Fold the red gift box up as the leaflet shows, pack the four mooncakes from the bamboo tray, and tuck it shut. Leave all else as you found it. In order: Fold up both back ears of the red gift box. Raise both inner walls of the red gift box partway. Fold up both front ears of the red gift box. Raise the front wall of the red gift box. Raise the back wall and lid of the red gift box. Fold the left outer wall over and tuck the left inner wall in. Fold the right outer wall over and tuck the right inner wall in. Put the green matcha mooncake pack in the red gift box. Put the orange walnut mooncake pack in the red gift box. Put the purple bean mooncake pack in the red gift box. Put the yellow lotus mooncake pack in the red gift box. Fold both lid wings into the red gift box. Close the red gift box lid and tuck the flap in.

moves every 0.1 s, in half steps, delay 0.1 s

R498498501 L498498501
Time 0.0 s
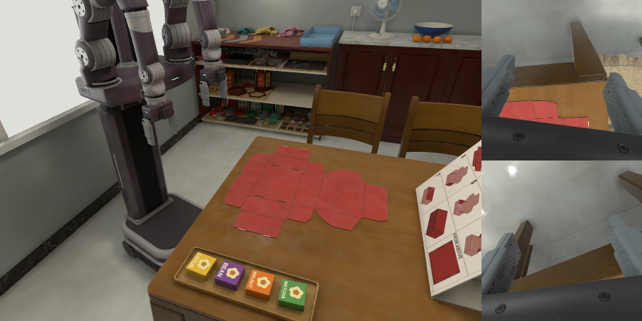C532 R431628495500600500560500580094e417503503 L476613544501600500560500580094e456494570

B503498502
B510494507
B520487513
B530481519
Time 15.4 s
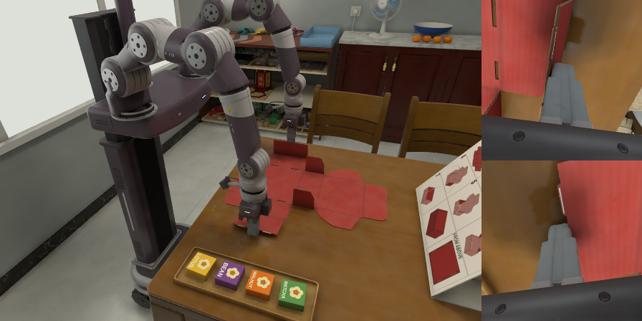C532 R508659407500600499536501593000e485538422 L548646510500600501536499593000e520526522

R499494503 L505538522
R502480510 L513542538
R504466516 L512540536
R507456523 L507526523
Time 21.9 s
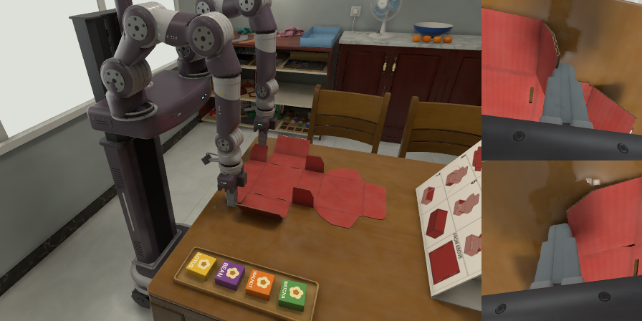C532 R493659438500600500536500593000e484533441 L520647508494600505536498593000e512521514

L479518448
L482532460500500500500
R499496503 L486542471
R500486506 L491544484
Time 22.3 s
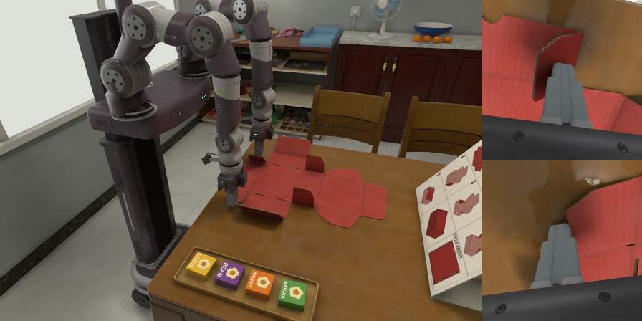C532 R493659438500600500536500593000e484533441 L516652498493600506536497593000e509526504

R503472514 L495538493
R508462520500500504500e499468518 L497522499e493526505
R509460527500500506500e499464524 L498508501
R512462536501500508500e498470533
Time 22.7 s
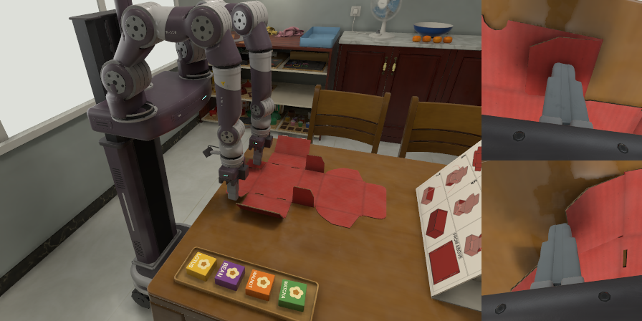C532 R494653441499600500537500593000e484528443 L515658496494600506535497593000e509532501

R518468545501500508500
R522482554501498508500
R522496560501498508500
R521506556 L499506503
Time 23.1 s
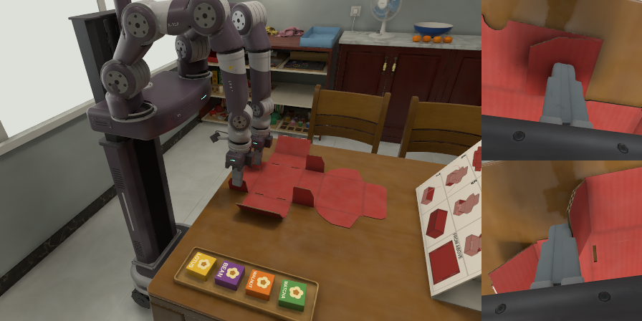C532 R498647450493600500536503593000e484523451 L515658496494600506535497593000e508533502

R518520551
R515532542500500500500
R510540530
R506544519
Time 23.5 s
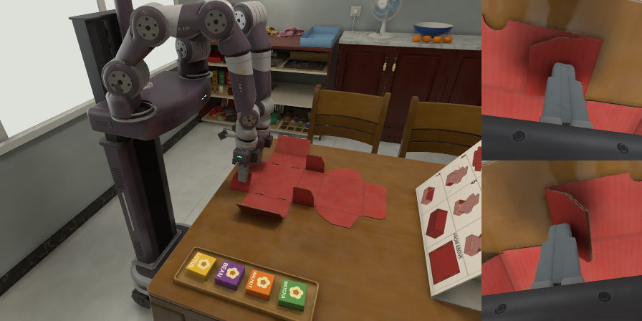C532 R502652460491600499536504593000e488527460 L515658496494600505536497593000e508533502

R504540509
R501524504
hold
hold
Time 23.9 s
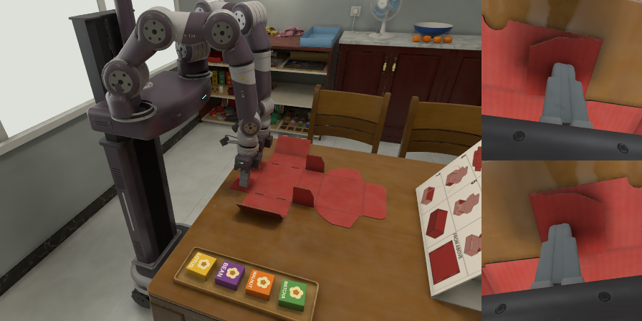C532 R503658462491600500536503593000e491534462 L515658496494600505536497593000e508533502

R498474494499500498500 L500478506500500500500
R494442485500502496500 L503450512499500498500
R484426465501500491500 L510434530
R472428447501498487500 L514432546497502499510
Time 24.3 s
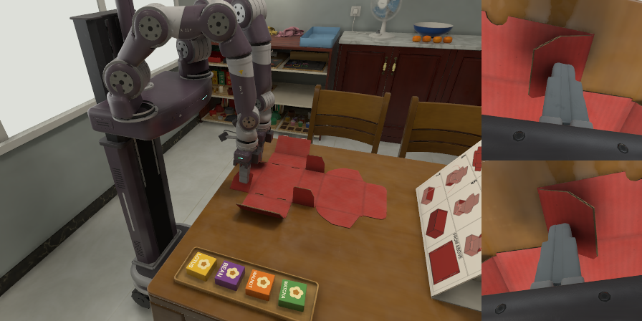C532 R501649458495600500536502593000e486524459 L517649499495600505536498593000e507524506

R472444451499490481500 L517440543497510499507
R477460470497484477500 L518452527497518497500
R482474488494478474500 L514464507496524495505
R483480494494474474500 L510472492496530495509
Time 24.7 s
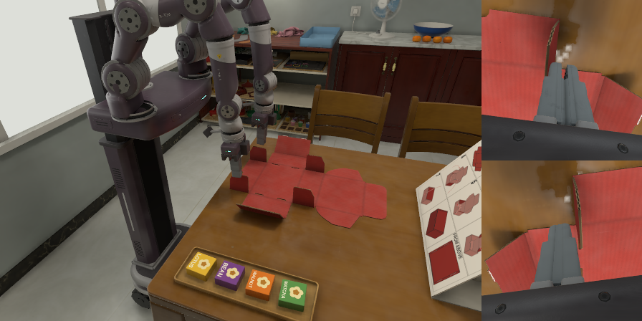C532 R497640452509600499529498596000e478516454 L520640505497600502544500590004e506516514

R484486498493472481500 L510480481496532495500
R486492502491470489500 L510488477497532497506
R489498504491466495500 L511494474499534498500
R490500508493464499500 L512500471499534498507
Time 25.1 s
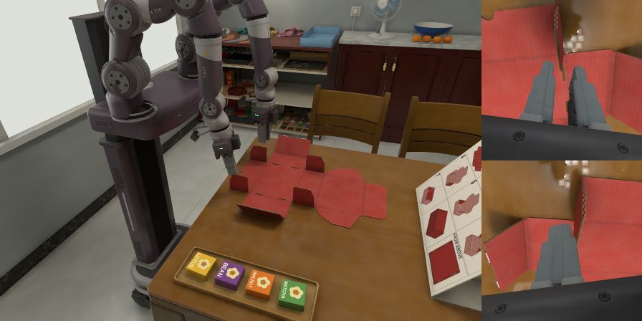C532 R494638451522597497507501600000e473513454 L522636501500600500564500577019e504513514

R489502509494462500500 L513502469500534500500
R489502509492464501500 L513502469500532500506
R489504509492464501500 L511502470500532500500
R489504509493464503500 L513502469497534499507
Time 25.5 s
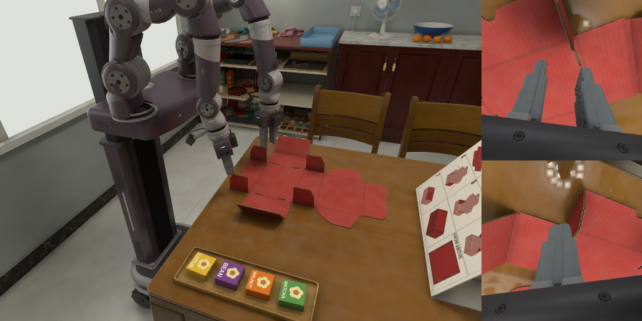C532 R492639453522597498476508597000e473513455 L526637494500600501583500556032e504516510

R489502509493464503500 L513502469497534499500
R489502509494464500500 L516502470500532500506
R489502509494464500500 L514506471500532500500
R489502509494462500500 L512508471497532499507
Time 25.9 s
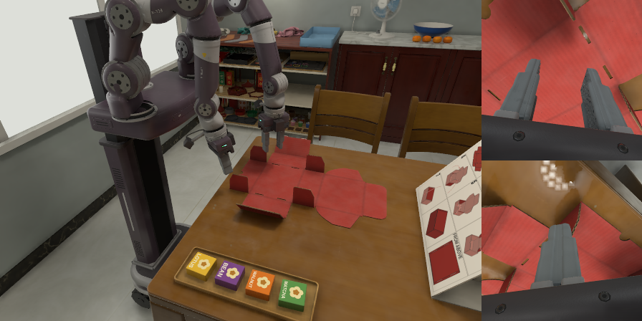C532 R490640455522598499450512586000e473514456 L529638487500600501594500533045e505519507

R489502509492462501500e508504503 L510510472497534499500
R491504510492464501500 L509514475500534500509
R491504510494464500500 L510520477500534500500
R492504507494464500500 L507526480499532498508
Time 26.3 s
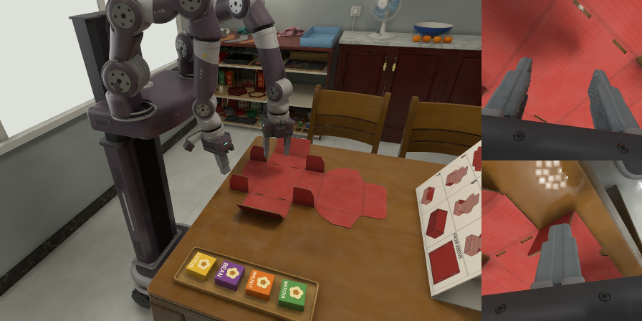C532 R488640457521598499431516570000e474514457 L532640482500600500599500511061e506522504

R492504507494464500500 L505528481499532498500
R492508507493464503500 L503532481499534498508
R493522509494470513500 L504534483498532501500
R494536513498476522500 L505534485498532501508
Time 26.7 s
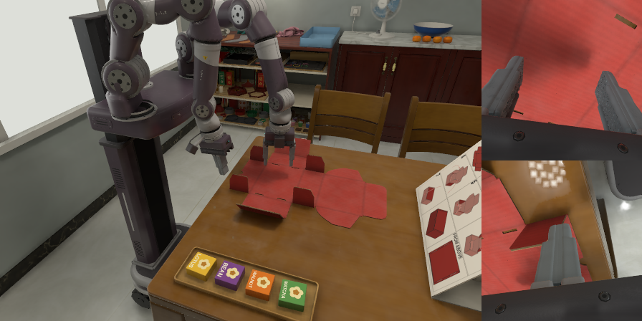C532 R487642458519598499414517548000e475516458 L533647477500600501599500486077e508529500

R498544512500482526500 L505532485499532498500
R501542508500486526500 L504530488499528498500
R500526504500492517500 L501516493500516500500
hold
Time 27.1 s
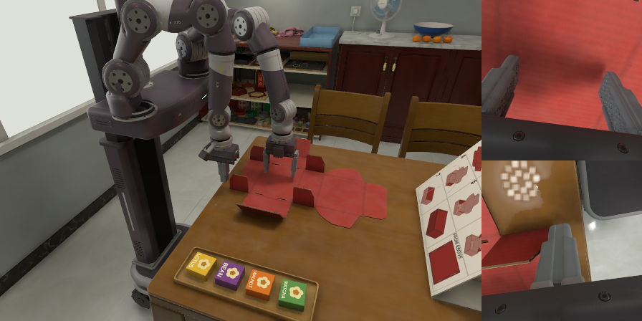C532 R487652460501600500407501537000e482524460 L534654474500600500594500465085e509536497

L496498500
R496498501 L496498501497500499500
hold
L501498502500500500500
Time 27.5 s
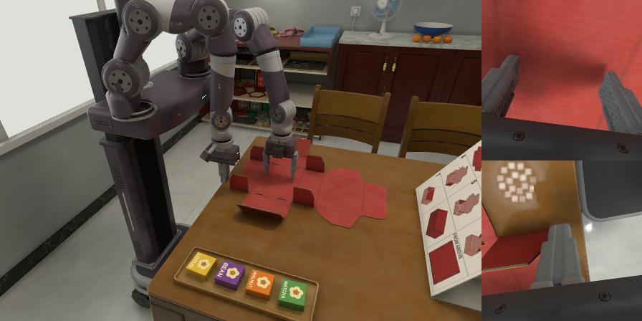C532 R486652460500600500407500536000e483525460 L534654474500600500593500464085e509536497

hold
hold
R499498507 L498512501
R501498513 L498526501
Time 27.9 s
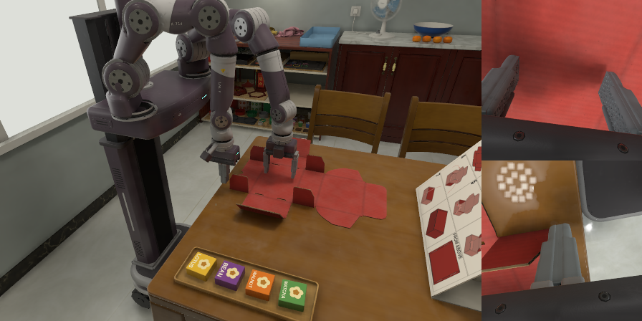C532 R487652461500600500407500536000e483525461 L534655474500600500593500464085e510537497

R503500507 L498526501
R506500500 L498520501
R507498497 L498514501
R509498496 L496516501
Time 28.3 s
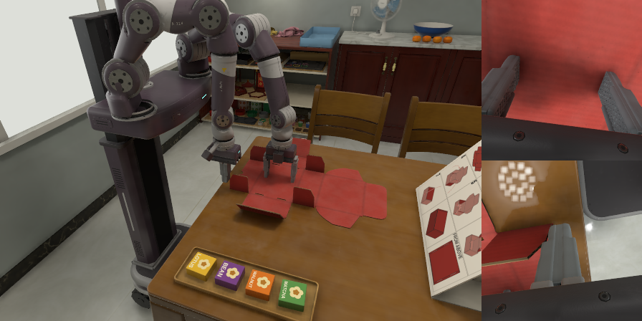C532 R488652461500600500407500537000e484525461 L535659474500600500593500464085e510541496

R509498496
R509496496
R513486495
R519478494
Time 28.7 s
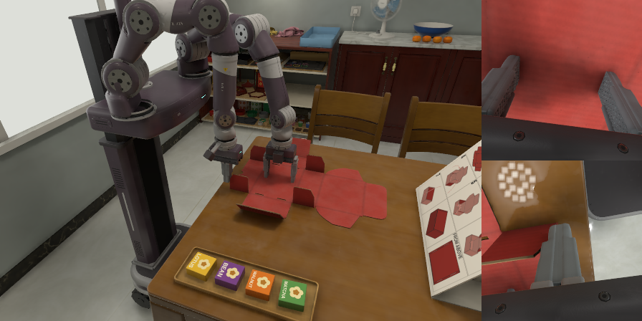C532 R489651461500600500407499537000e484525460 L535659474501600500593499464085e510541496

R527472491499502498500
R534468488
R542468485
R545472484
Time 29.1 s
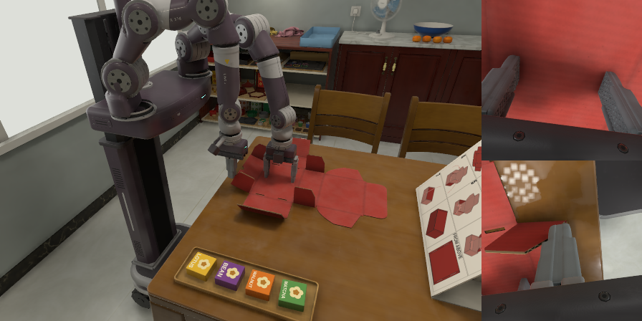C532 R494645459499600500407499537000e483520459 L535659474501600500594499465085e510541496

R549480482
R551486482
R555494480
R556502479
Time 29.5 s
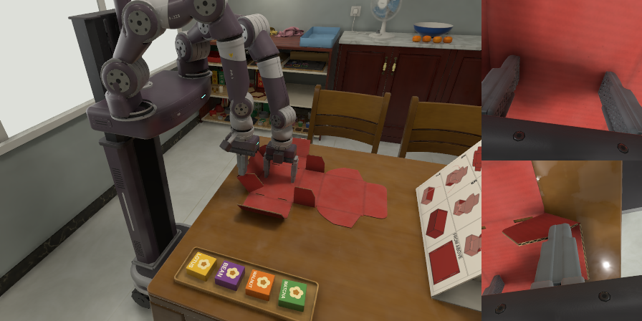C532 R503641455500600500407500537000e483517457 L535659474501600500594499465085e510541496

R551512482
R543516485
R524512490
hold
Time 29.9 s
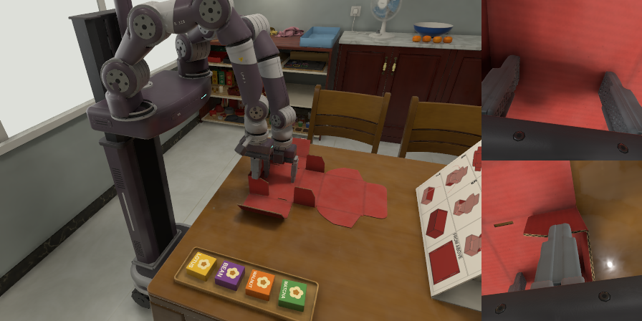C532 R513642451500600500407500537000e487521454 L535659474501600500594499465085e510541496

hold
R500504500
L495512504500500500494
L494490507
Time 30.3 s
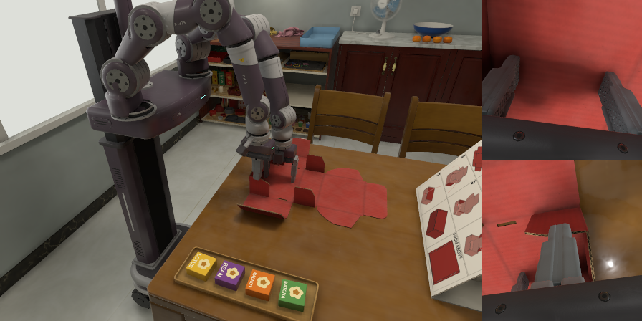C532 R514643451500600500407500537000e487521454 L535659474501600500594499465083e510541496

L493460509501502502488
L493426509
L486410514500500500490
L477410518
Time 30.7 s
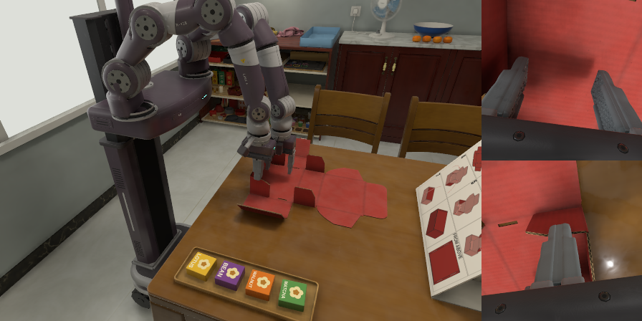C532 R514643451500600500407500537000e487521454 L533649476500600500593500464059e508533498

L468420523500500500490
L445454531
R498504501 L431488537501500502493
L443524529
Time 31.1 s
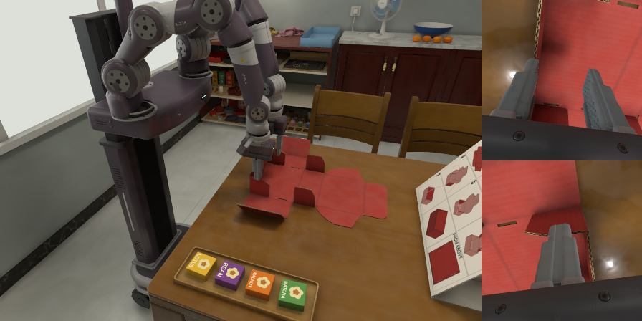C532 R514643451500600500407500537000e487521454 L524636481501600500593499464041e502518503

L468550517500500500483
L490556506
L502546499
L502524499
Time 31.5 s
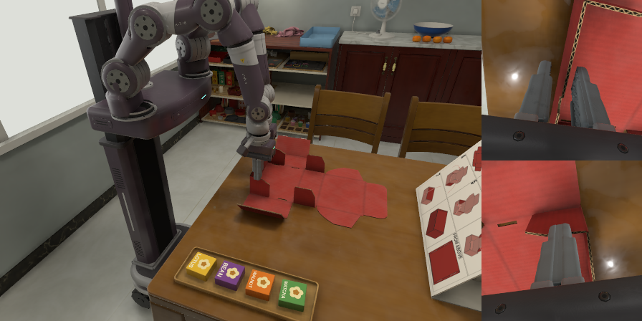C532 R514643451500600500407500537000e487521454 L519646484500600500593500464024e501522501

hold
L498498501500500500500
L500500500500500500485
hold
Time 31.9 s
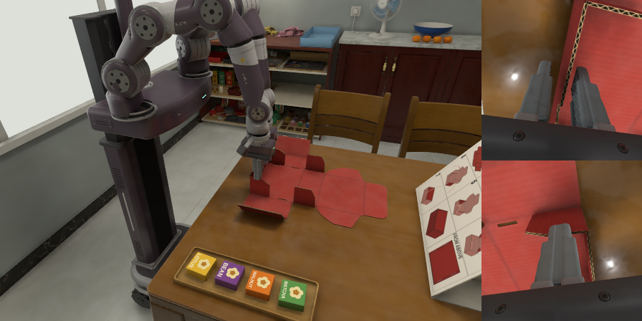C532 R514643451500600500407500537000e487521454 L519648484500600500593500464022e502525500

hold
L498500501
L498500501500500500492
L498502501
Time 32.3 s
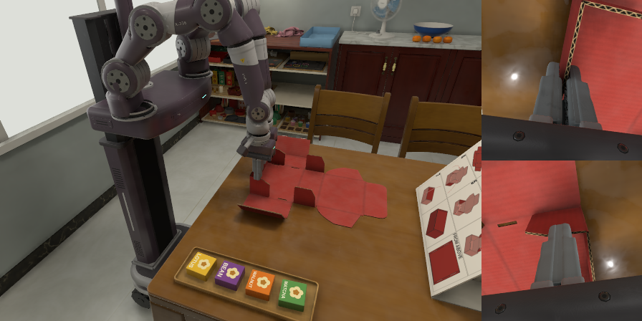C532 R514642451500600500407500537000e487521454 L519648484500600500593500464004e503525500

R500502500
R515484494 L498508501
R536466488 L498510501
R562472477499500496500 L498512501
